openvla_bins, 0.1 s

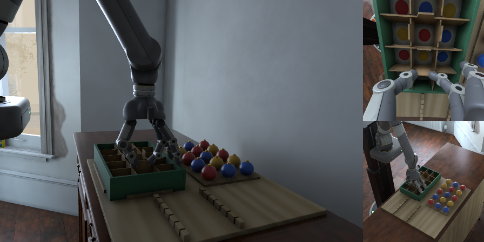R -107 105 748, -4 98 17, 91 -4 41, 25, tips 0 -26 175, 30 96 176, 0 22 178, -30 95 176. Base. Camera 1277, 5 -98 -17

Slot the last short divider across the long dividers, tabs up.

128 128 128 128 128 128 50 128 126 128 128 128 128 128 130 128 128 128 128 128 128 128
